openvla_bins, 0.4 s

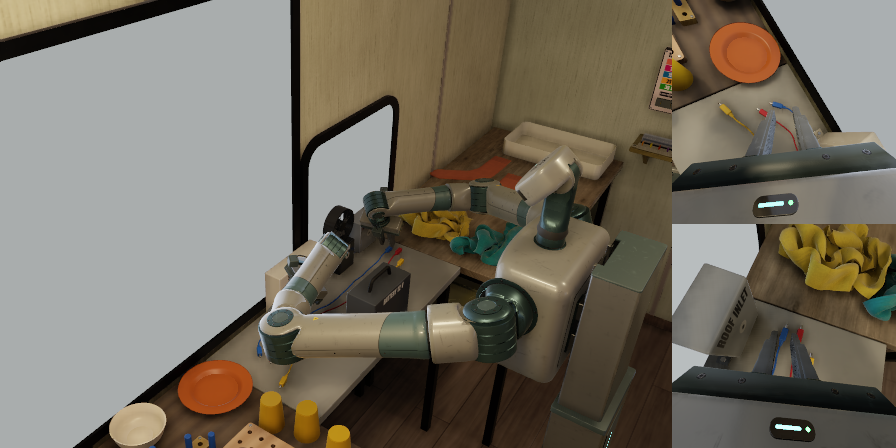R 172 59 2336, 20 45 87, 92 23 -33, 24. L -160 248 1880, -58 71 40, -50 -70 52, 32. Base. Camera 1336, 3 -85 -53

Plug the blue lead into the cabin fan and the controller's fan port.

128 128 128 128 128 128 48 116 141 136 128 88 84 63 128 128 128
